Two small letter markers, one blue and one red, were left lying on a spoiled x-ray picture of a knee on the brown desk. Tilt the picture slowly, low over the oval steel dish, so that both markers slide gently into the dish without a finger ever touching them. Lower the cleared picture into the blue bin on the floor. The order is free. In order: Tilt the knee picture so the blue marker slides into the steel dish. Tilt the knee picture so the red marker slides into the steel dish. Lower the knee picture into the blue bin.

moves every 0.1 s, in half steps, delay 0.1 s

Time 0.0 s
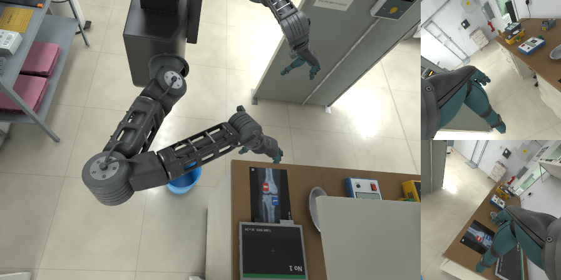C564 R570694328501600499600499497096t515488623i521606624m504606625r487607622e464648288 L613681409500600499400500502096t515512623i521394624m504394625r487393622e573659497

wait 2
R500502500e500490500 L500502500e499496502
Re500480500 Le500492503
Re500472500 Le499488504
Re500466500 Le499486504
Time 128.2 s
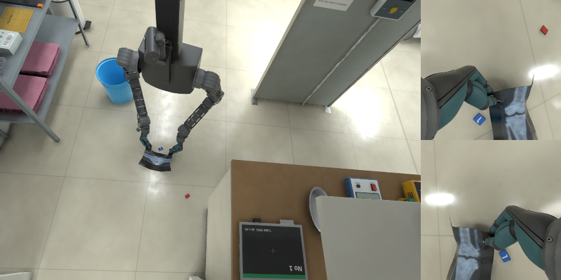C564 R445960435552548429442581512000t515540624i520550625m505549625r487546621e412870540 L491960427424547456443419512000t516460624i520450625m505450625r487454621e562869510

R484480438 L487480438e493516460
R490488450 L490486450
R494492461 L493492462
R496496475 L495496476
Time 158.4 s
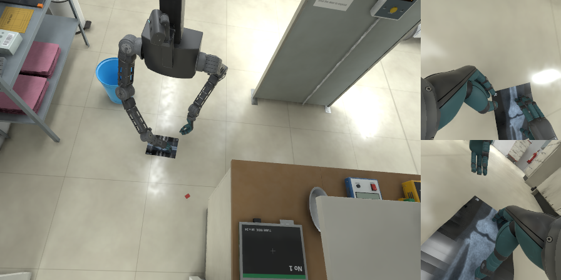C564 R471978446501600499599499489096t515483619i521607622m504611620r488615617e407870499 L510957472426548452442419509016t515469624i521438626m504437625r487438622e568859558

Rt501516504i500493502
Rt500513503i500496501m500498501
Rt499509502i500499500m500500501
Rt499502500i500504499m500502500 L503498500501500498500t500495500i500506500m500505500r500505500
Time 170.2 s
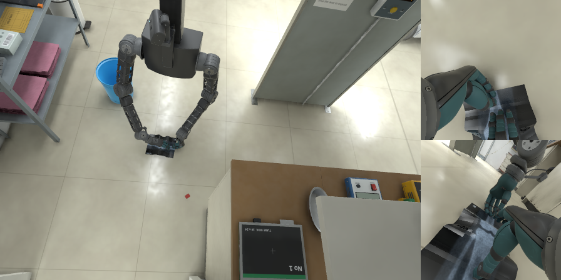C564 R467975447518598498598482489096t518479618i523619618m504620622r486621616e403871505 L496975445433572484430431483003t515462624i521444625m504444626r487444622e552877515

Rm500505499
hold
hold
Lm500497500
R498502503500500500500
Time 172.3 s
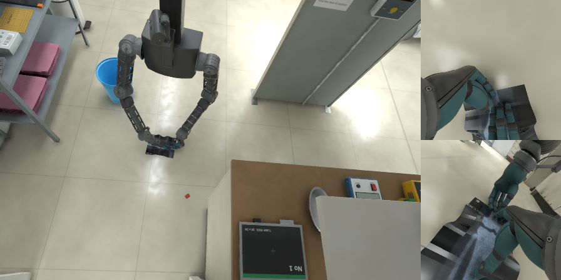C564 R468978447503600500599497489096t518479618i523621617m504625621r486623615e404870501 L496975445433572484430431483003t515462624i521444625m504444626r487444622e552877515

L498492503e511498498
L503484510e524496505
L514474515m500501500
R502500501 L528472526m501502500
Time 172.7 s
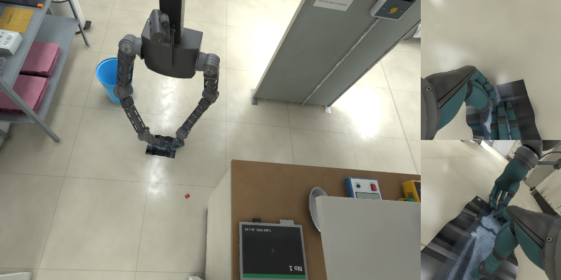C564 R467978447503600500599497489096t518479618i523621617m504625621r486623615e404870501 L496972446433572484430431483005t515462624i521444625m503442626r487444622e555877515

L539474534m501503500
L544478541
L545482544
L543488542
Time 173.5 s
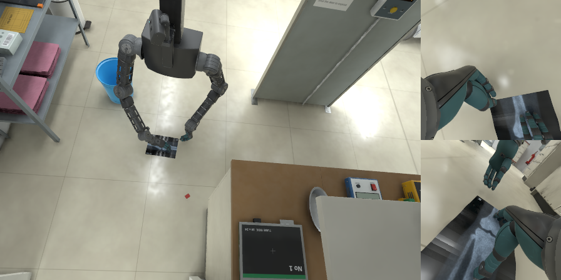C564 R467978448503600500599497489096t518478618i523621617m504625621r486623615e404870501 L511965460433572484430431483003t515462624i521444625m504445626r487444622e570871530

hold
hold
hold
hold
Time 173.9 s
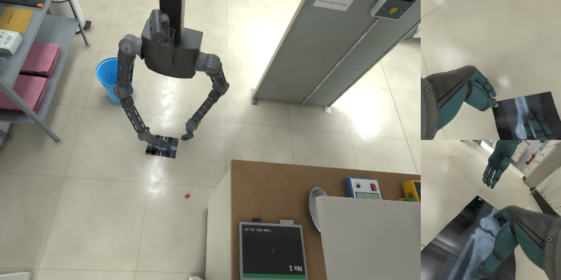C564 R467978447503600500599497489096t518478618i523621617m504625621r486623615e404870501 L512965461433572484430431483003t515462624i521444625m504445626r487444622e572870530

hold
R506498499500498500500t498502502i499485507m500477504r501482506
R508494499499498502500t497510506i498482508
R510492497
R504494498500500503500i499494502m500493501
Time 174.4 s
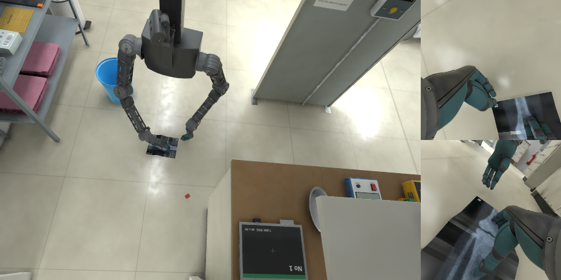C564 R469977447502600499599498490096t515485622i521603625m504605625r487606621e404870501 L512965461433572484430431483003t515462624i521444625m504445626r487444622e572870530

R503496500t500506502m500497500r500497500
hold
Rm500499500
hold
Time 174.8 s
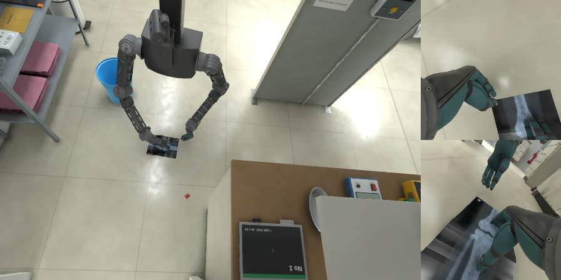C564 R469976447501600500599499490096t515491624i521600626m504602625r487603621e404870500 L512965461433572484430431483003t515462624i521444625m504445626r487444622e572870530

Rt500505501m500499500
hold
hold
Rt500501500
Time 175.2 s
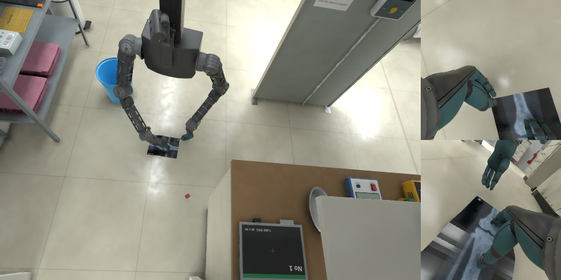C564 R469976447501600500599499490092t515494625i521600626m504601625r487603621e404870500 L512965461433572484430431483003t515462624i521444625m504445626r487444622e572870530

hold
Rt500499500
hold
Rt500499500
hold
Lt514496500i501486503m499494502r500499500
Lt537480491i503456500m499475506r499488504
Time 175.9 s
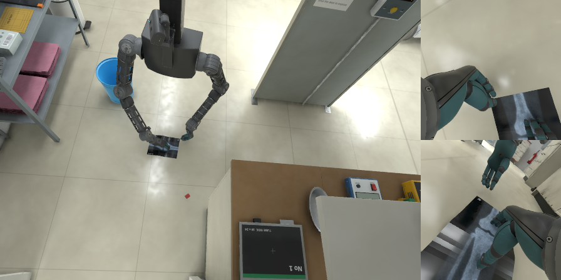C564 R469976447501600500599499490093t515493624i521600626m504601625r487603621e404870500 L512965461433572484430431483003t515462624i521444625m504445626r487444622e572870530

Lt547464477i504435488m499437500r497458502
Lt536452462i504429470m500416481r496428488
Lt507450456m501431473r497431478
Lt494465469m502463478r498453475
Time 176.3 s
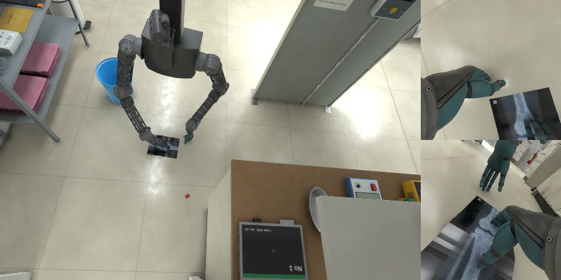C564 R469976447501600500599498490093t515493624i521600626m504601625r487603621e404870500 L511964460432572484430430483030t566423597i526371610m503385628r484389621e572870530

R503500500 Lt493483484i500496496m502470481r500487491
R509500502500500500500 Lt496497498i501504505m502485491r500498498
Lt496508510i502514513m502528505r501522513
Lt489516517i503520516m502576484r504573511
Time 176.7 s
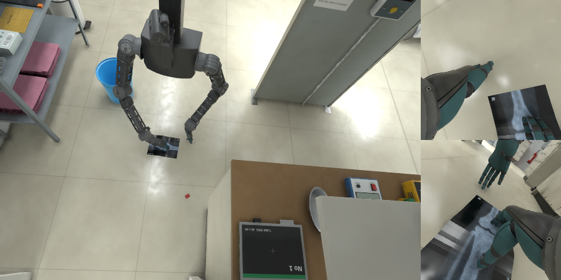C564 R468976447501600500599499489093t515493624i521600626m504601625r487603621e404870500 L510963460433572484430431483016t559398574i526360601m503374623r483363605e572870530

Lt480521517i502523515m502583451r507598474
Lt479517510i501515509m502557441r506576443
Lt485508504i500510505r503531444
Lt493504502i500506503
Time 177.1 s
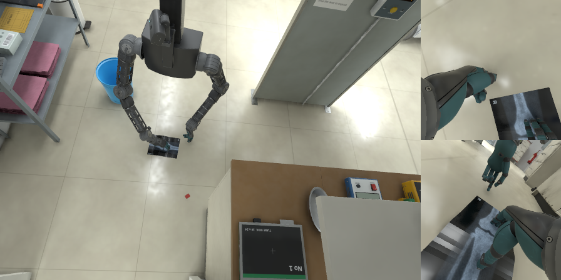C564 R469976447501600500599499490093t515493624i521600626m504601625r487603621e404870500 L512965461433572484430431483000t539417593i529384619m505459582r490460588e572870530

Lt498502500m500500493r500499492
Lt500502500m500499495
R500496500500500497500 L498498499499500504500
R497494500499500494500 L493494492498498509500
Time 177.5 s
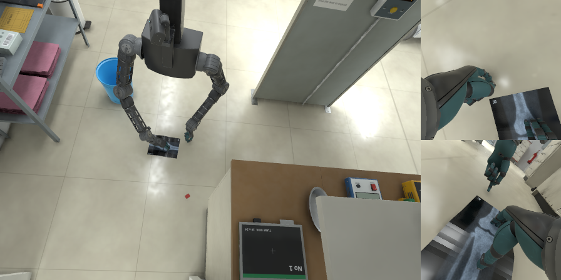C564 R469976447501600500599499490093t515493624i521600626m504601625r487603621e404870500 L512965461433572484430431483000t533421594i529390622m506461565r490462559e572870530

R493490502498500489500t500499500m500501501 L484490481496498515500
R490488503499500484500 L474488468495498516500
R488486503498500479500 L464490458494498518500
R486486502498500476500 L456492452494498518500
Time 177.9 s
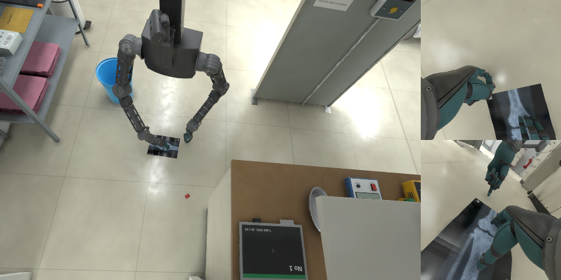C564 R468974447508600499599492490095t515492624i521600626m504602626r487603621e402870503 L509963457427566481436425484000t533422594i529390622m506460564r490463559e572870529

R483488502498502473500 L460498453496496519500
R483488502498502473500 L466502459496496519500
R486492505498500476500 L479506474495498516500
R490494503497500480500 L490508487496500512500
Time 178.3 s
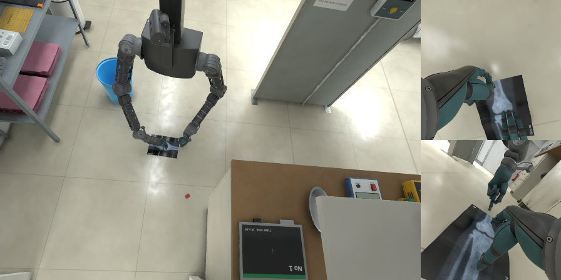C564 R466971448528596497595472489095t515492624i521600626m504602626r487603621e401872508 L500962447418553477449415486000t533422594i529390622m506460564r490463559e567873523

R493498502498500486500
R494500501499500492500
hold
R500502500501500498500
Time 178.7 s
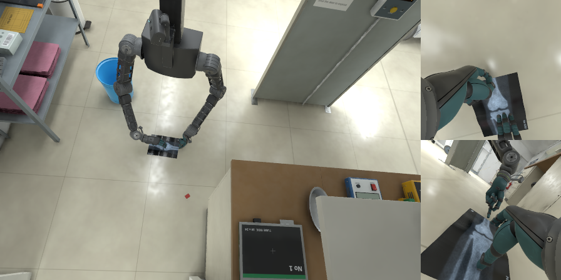C564 R465970448536593496592463490095t515492624i521600626m504602626r487603621e402872508 L499963446416550477452413487000t533422594i529390622m506460564r490463559e567873523

hold
hold
R498502499 L502504501
R497506500 L500506500
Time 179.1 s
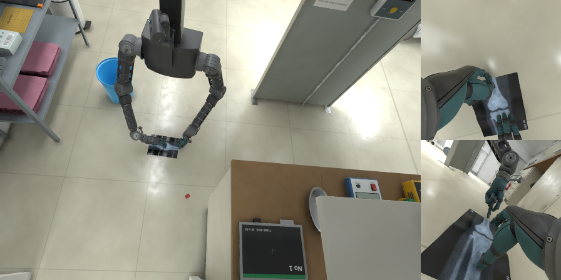C564 R465971448537593496592463490095t515492624i521600626m504602626r487603621e403872508 L499963446417550477452413487000t533422594i529390622m506460564r490463559e567873523

L498506499
R500504500 L498504499
hold
hold
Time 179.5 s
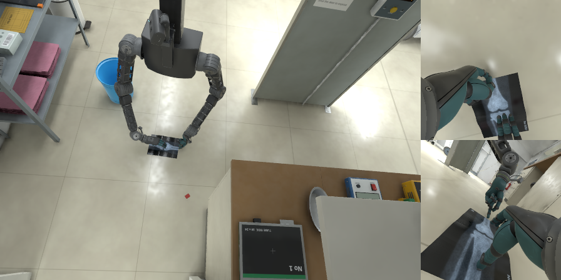C564 R464971448537593496592463490095t515492624i521600626m504602626r487603621e403872507 L499964446417550477452413487000t533422594i529390622m506460564r490463559e567874523

Li500499499
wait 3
L500502500
L500504500
R500500500500500500500t499501500 L500500500i499499500
hold
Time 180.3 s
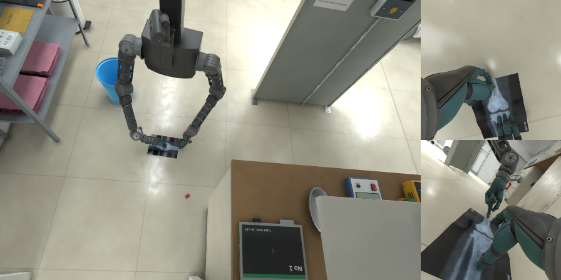C564 R465971448537593496592463489095t515492624i521600626m504602626r487603621e403872507 L500964446417550477452413487000t533422594i529391621m506460564r490463559e567874523

hold
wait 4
L499502502i500499499
L496502502
L490502503i501499499
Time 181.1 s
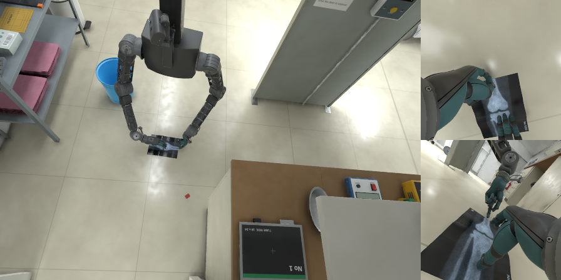C564 R465971448537593496592463489094t515492624i521600626m504602626r487603621e403872507 L500964446417550477452413487000t533422594i528391621m506460564r490463559e567874523

L485502504i500499500
L479502502i500500501
Rt501500500 L476502502
L472502504i500499500
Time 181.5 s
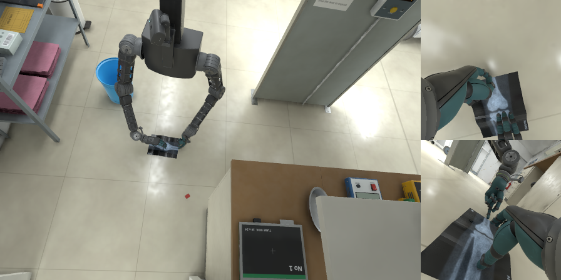C564 R465971448537593496592463489094t514492624i521600626m504602626r487603621e403872507 L497964446417551477451414487000t533422594i529390622m506460564r490463559e565874523

L472502504i499499499
L472502504i499498499
L472502504
Rt500499500 L475500504
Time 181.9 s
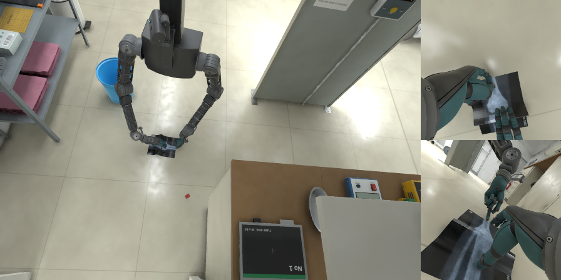C564 R465971448537593496592463489094t515492624i521600626m504602626r487603621e403872507 L492964447417551477451414487000t533422594i529390621m506460564r490463559e562875523

L474502505
L472502504
L472502504
L473502502i499500500
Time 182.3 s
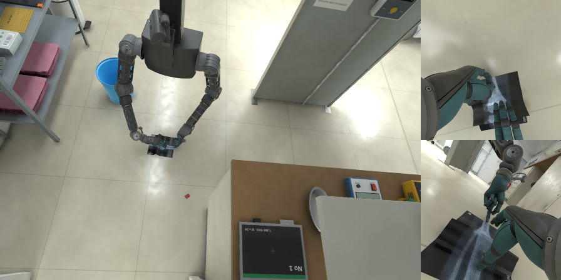C564 R465971448537593496592463489095t515492624i521600626m504602626r487603621e403872507 L488964447417551477451414487000t533422594i529390621m506460564r490463559e559876523

L475502504
L479502504
L485500504i499500500
L490500503
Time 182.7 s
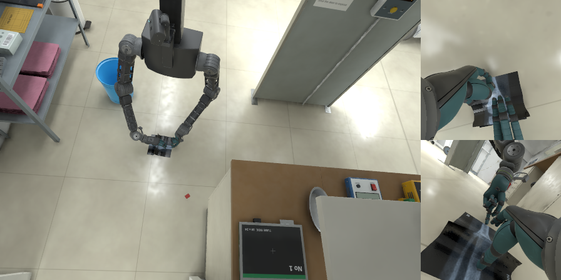C564 R465971448537593496592463489095t515492624i521600626m504602626r487603621e403872507 L484964448417550477451414487000t533422594i529390621m506460564r490463559e556876523

Li499500500
hold
hold
hold
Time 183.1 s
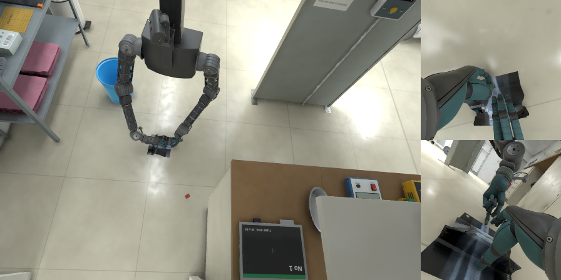C564 R465971448537593496592463489095t515492624i521600626m504602626r487603621e403872507 L484964448417550477452413487000t533422594i528390621m506460564r490463559e556876523

hold
hold
R500502500500500503500
R503502500501500506500
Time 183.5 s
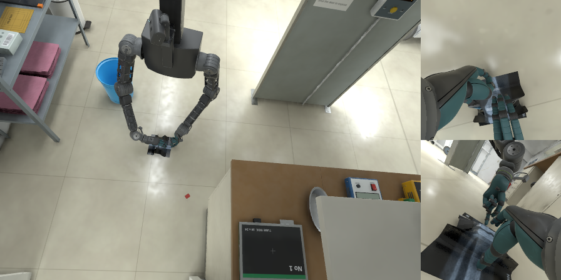C564 R465971448536593496593464489095t515492624i521600626m504602626r487603621e403872507 L484964448417550477452413487000t533422594i528390621m506460564r490463559e556876523

R504506501502500511500
R504508501502500517500 Li501500500
R506508499502500521500
R507510500502500521500
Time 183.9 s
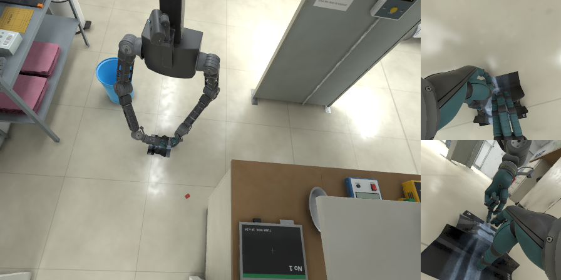C564 R465973448526597498596474489095t515492624i521600626m504602626r487603621e402872507 L484964448417550477452413487000t533422594i528390621m506460564r490463559e556876523

R507510500502500521500
R506510499502500521500
R504510501503500520500
R504508501502498517500 L498500499
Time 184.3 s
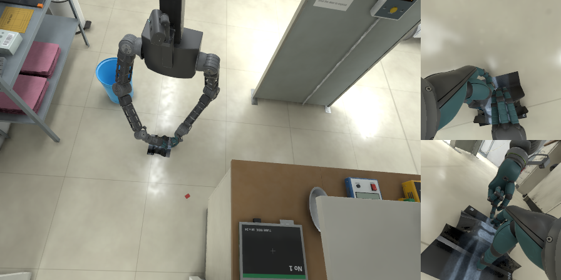C564 R466975448513599499599487489095t515492624i521600626m504602626r487603621e401871505 L484964448417550477452413487000t533422594i529390621m506460564r490463559e556876523

R503508500502498514500
R502506501499500512500
R502504501500500507500
R500502500501500506500
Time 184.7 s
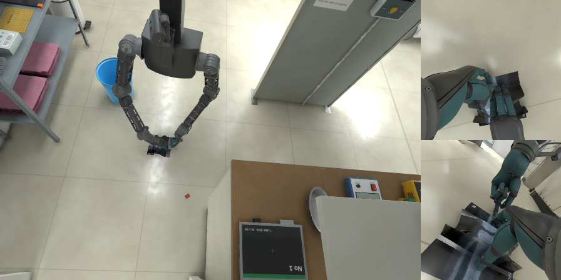C564 R466976448503600499599497489095t515492624i521600626m504602626r487603621e401870503 L484964448417550477452413487000t533422594i529390621m506460564r490463559e556876523

R500502500
Rt500501500
hold
Rm499499499
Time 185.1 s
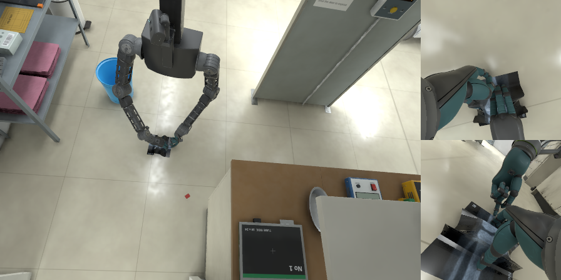C564 R466976448501600500599499489095t515492624i521600626m504603626r487603621e402870502 L483964448417550477452413487000t533422594i529390621m506460564r490463559e556876523

Rt500506500i500499499m500495499r500493500
Rt500513500i500492499m500488500r500487500
R503500500t500513500m500487500r500487500
R504500501t500513500m500487500r500487500
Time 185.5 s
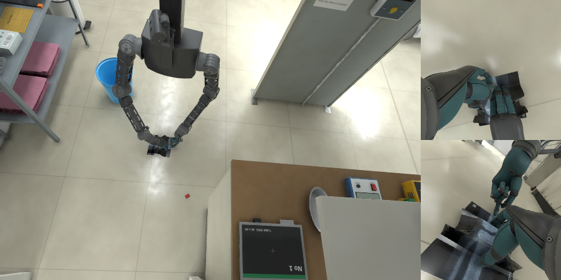C564 R466976448501600500599499489077t515500624i520592626m504593625r487591621e402870502 L483964448417550477452413487000t533422594i529390621m506460564r490463559e556876523

R507502500t500500501i501492499m500488500r500494500 Li499500500
R507502500t500497500i501489500m500495500r500494500
R507502500i500494500m500495500r500495500
R504502501i500495500
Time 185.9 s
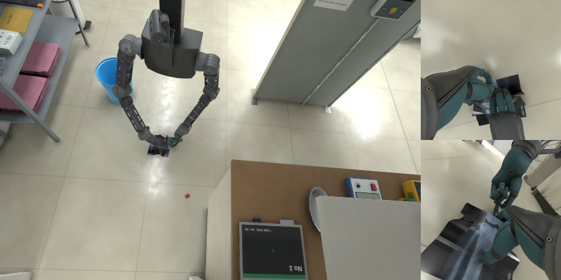C564 R467976448501600500599499489068t515501625i521584625m504583625r487584621e402870502 L483964448417550477452413487000t533422594i528390621m506460564r490463559e556876523

R504502501t500505500i500499500m500498500 Li501500500
R506502502t500508501i500497500r500496500
R506502502
R507502500t500509501i500497500m500498500r500496500
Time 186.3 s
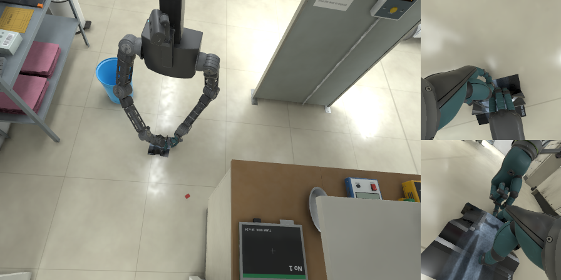C564 R468976448501600500599499489065t515501624i521581625m504581625r487579621e403870502 L483964448416550477452413487000t533422594i529390621m506460564r490463559e556876523

R509502502r500499500
R509502502
R509502502r500499500
Rr500499500
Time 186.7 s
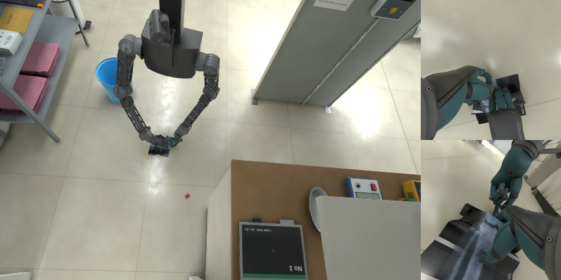C564 R469976448501600500599499489062t515503625i521579625m504579625r487578621e403870501 L483964448416550477452413487000t533422594i529390621m506460564r490463559e556876523

hold
R506502502
hold
hold
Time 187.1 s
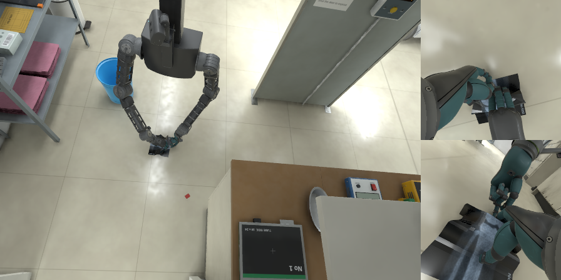C564 R469976448501600500599499489061t515503625i521579625m504579625r487577621e404870501 L483964448416550477452413487000t533422594i529390621m506460564r490463559e556876523

Rt501507500i500499500m500499500
R502502501 L500502500e510500493
R499502502 L499502502e515500486
R498502503 L497502500e512498487
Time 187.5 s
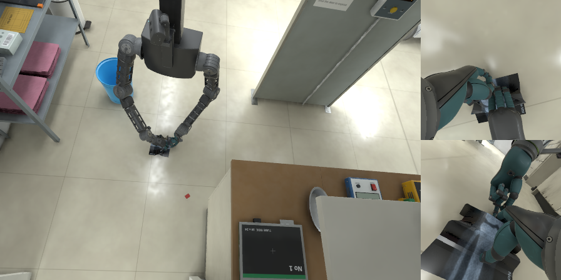C564 R469976448501600500599499489059t515505624i521579625m504578625r487577621e403870501 L483964448417550477452413487000t533422594i529391622m506460564r490463559e557876521

R496502502t500505500 L494500501e503498492
R493502502i500499500 L490500503e498500496
R490502503t500507500i500497500m500497500 L488500503i499499500
R489502504i500496500 L489500502
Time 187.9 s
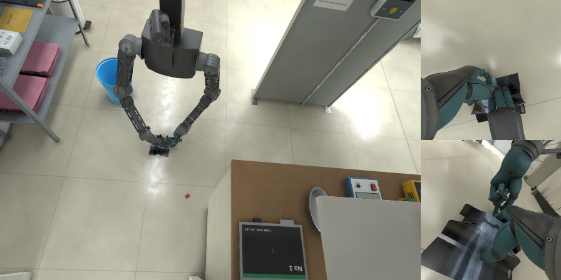C564 R468976448501600500599499489056t515508624i521578625m504578625r487577621e403870501 L482964448417550477452413487000t533422594i529391621m506460564r490463559e558876520

R489504504t500506500i500496500m500496500 L489500502
R490504503i500497500m500496500 L488502503e502500491
R489504504i500498500 L488502503e508500486
R489504504t500501500 L490502503e508500486
